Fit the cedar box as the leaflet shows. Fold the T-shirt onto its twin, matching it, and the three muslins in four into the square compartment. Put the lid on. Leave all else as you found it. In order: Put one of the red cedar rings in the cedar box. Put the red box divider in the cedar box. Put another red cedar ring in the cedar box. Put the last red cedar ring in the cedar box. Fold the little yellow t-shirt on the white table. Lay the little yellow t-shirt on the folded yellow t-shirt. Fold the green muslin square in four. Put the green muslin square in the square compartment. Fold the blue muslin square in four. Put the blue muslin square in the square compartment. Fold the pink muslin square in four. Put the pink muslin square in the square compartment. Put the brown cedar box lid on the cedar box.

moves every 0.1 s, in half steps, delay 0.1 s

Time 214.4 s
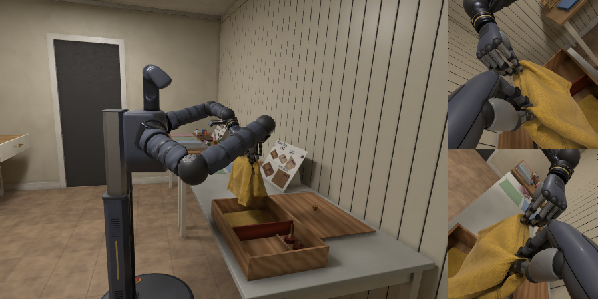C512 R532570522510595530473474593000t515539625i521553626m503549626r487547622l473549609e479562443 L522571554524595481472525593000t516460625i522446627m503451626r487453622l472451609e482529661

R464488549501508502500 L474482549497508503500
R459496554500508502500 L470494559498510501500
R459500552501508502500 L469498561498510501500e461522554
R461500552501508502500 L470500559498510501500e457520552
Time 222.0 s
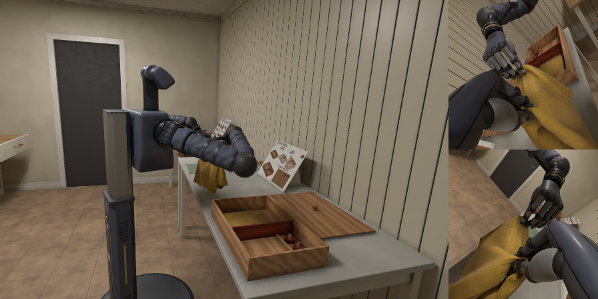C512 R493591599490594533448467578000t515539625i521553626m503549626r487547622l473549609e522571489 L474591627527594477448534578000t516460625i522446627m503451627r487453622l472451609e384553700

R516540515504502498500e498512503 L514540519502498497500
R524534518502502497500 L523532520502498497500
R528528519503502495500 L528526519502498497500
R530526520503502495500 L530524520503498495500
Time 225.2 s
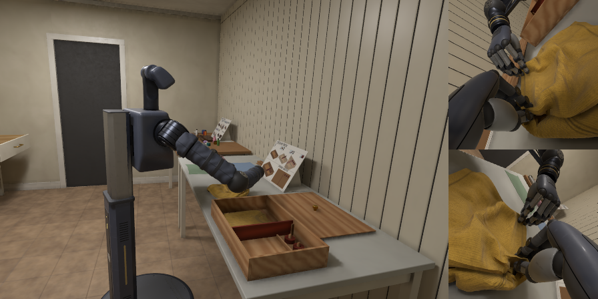C512 R538643630509589545448466578000t515539625i521553626m503549626r487547622l473549609e518597521 L519643658545589490448535578000t516459625i522446627m503451627r487453622l472451609e412587688

R521524512502502497500 L520526513
R514524507 L514524512503498499500
R508522506 L506522506
R504518501 L503516502
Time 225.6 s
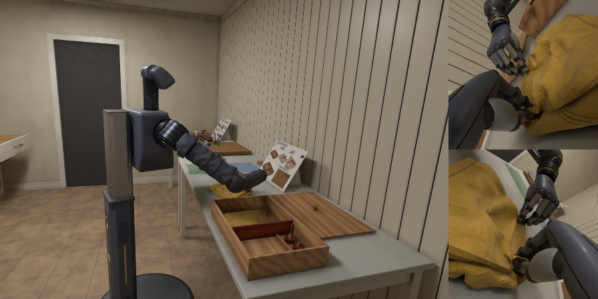C512 R542648633510588546448465578000t515539625i521553626m503549626r487547622l473549609e516599525 L523648661546588492448534578000t516459625i522446627m503451627r487453622l472451609e416591684

R502512501 L502510501
L501506503500500500500
hold
R501504498
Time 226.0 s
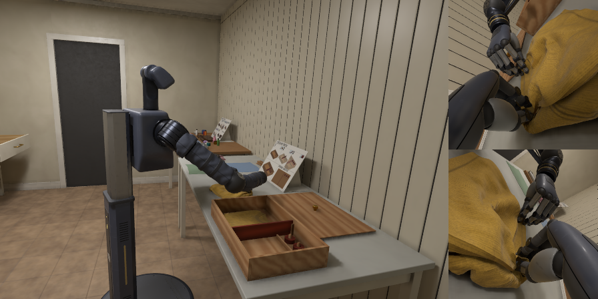C512 R542650633510588546448465578000t515539625i521553626m503549626r487547622l473549609e516600526 L524650661546588492448534578000t516459625i522446627m503451627r487453622l472451609e416592683

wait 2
Rt505538479
Rt503529486i499483493m501495496r500505501l498505501 Lt503470485i497517492m502505495r499494501l499495501
Rt501503496i500506500m501513499r499514501l497518502 Lt500498497i499497498m500487499r499481502l497483502
Rt499479500i499520500m500527500r498528501l499525501 Lt499521500i500478500m500472501r500472500l499475501
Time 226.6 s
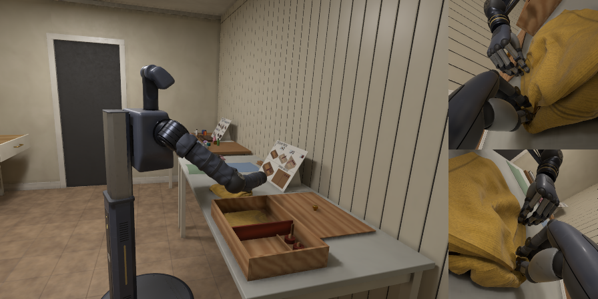C512 R542650633511588546448465578000t517540624i526553626m503550626r487550622l471552610e516600526 L524650661546588492448534578000t515458625i520444627m503449626r487450622l472448610e416592683

Rt498472501i495524500m501523500r500522500l501524499 Lt499529500i501480499m501473500r501476499l501476499
Rt499469501i497519498m501515499r502513499 Lt499528500i500478498m502483498
Rt500474499i498511498m501508499r502509499l502509498 Lt500521499i500491499m501493498r501493499l502491498
Rt501479499i499504499l501504499 Lt501517499i500497499m500498499
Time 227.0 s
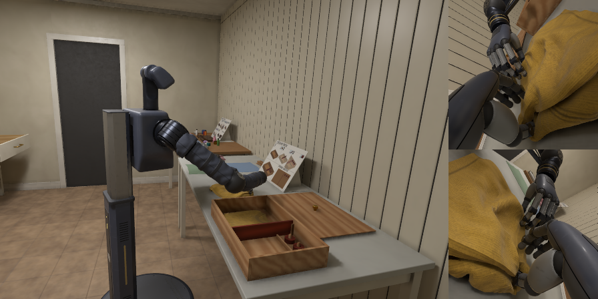C512 R542649633511588546448465578043t513519623i521578625m504577625r488576622l472580610e516600526 L524650661546588492448534578047t514482623i521419625m504421625r487422622l472421610e416592683

R504506498t502482499 Lt502514499i500501500
Rt503485500r500501500 L499506502t502512500
hold
Rt503489501 Lt503509501
Rt503490501 Lt503508501
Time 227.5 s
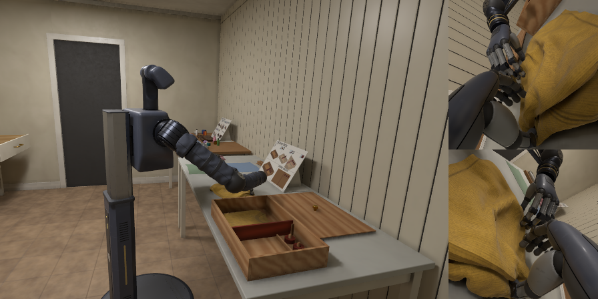C512 R542649633511588546448466578053t514511623i521579625m504579625r488580622l472582609e516600526 L524649661546588492448534579054t513488623i521420625m504420625r488420622l473418609e416591684

Rt504491501 Lt504507501
Lt504506501
Rt504491500 Lt504506501
Rt504491500 Lt504506501
Rt504492500 Lt504506501
Lt504506501
Rt504493501 L499508502
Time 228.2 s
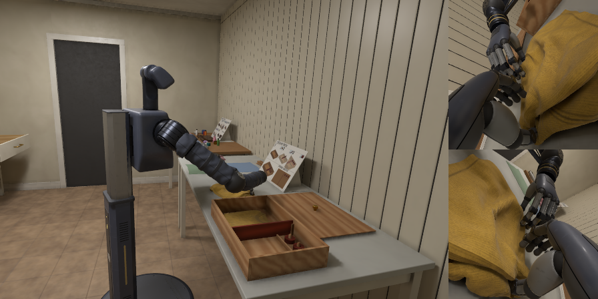C512 R543649633511588546448466578051t514513624i521579625m504579625r488580622l472582609e516600526 L524649661546588493448534579052t514487625i521420625m504420625r488420622l473418609e416591684

R501508496 Lt504505501
R501506496t504493501 L499506502
Rt504493500
R501506498 L497506501
Rt504493500 Lt504505500
hold
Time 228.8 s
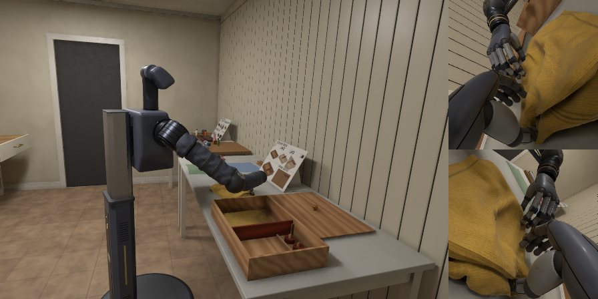C512 R543649633511588546448466578051t515514624i521579625m504579625r488580622l472582609e516600525 L523649661546588492448534579051t515486625i521420625m504420625r488420622l473418609e416591684

hold
R499506497t504494500 Lt504505499
R499500497t504494501 L497500501
R501492496 L496492502e496490509
R502480494499498502500 L495478504497500501500e496482514
R500466493t501497500 L495464504t501503500
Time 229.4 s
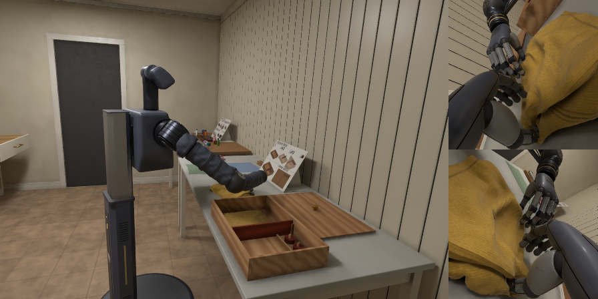C512 R543648632511588545448466578054t518510625i521579625m504579625r488580622l472582609e517599524 L523648662546588492448534578054t518489624i521420625m504420625r488420622l473418609e415589686

R499458490498500503500t499501500e515476484 L492458502498502503500t498499500
R496456488t497505499e518472481 L487454501t497496500
R493456478498498503500 L476456501498502506500
R483460465495496504500 L460462500499502509500t498497500
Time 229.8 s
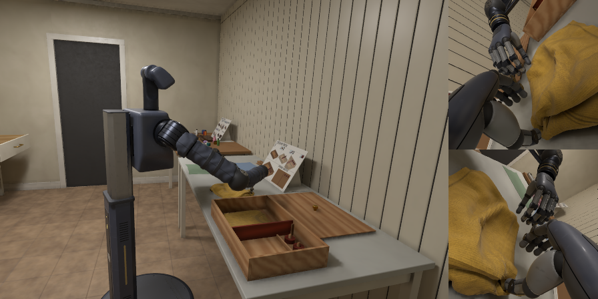C512 R542639629509589544448466579053t517512625i521579625m504579625r488580622l472582609e520593519 L520638662544589490448534578053t516488624i521420625m504420625r488420622l473418609e412583690

R474466452492498504500t499502500 L446468495499502509500
R465476443491498503500t499501500 L435476490501502510500
R462482439489498502500 L430480490501502510500
R463482437488498504500 L430482490501502510500e448466521
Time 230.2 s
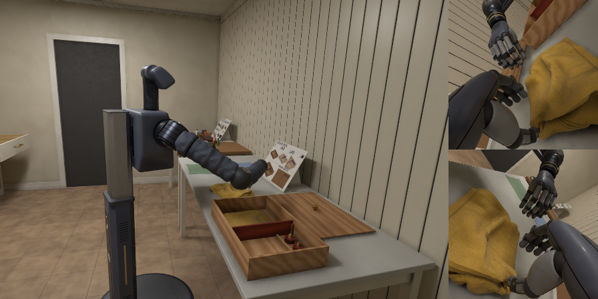C512 R537633620506592540448469579050t515514624i521579625m504579625r488580622l472582609e521590510 L509633661538592490447531579051t515486624i521420625m504420625r488420622l473418609e404578694

R464482438489496505500 L429484491501504510500e450464517
R463484440489496505500 L429482491502504511500
R463484440491498503500 L428482489501502513500
R463482440491498503500 L430482490499502512500
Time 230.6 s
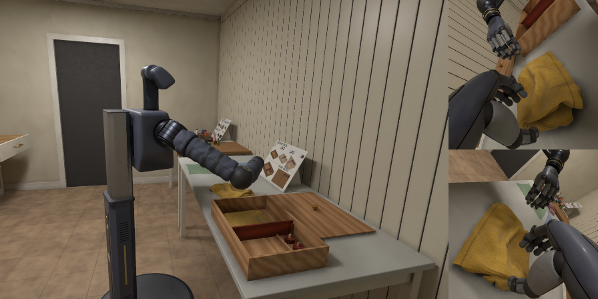C512 R528628604503595531447475581050t515514624i521579625m504579625r488580622l472582609e520583494 L491628659530595491446525581051t515486624i521420625m504420625r488420622l473418609e389569698

R469484446491498503500 L439486491501502510500
R476490460493498503500 L454490493500502507500
R487494477496498502500e499482483 L473494497499502504500
hold
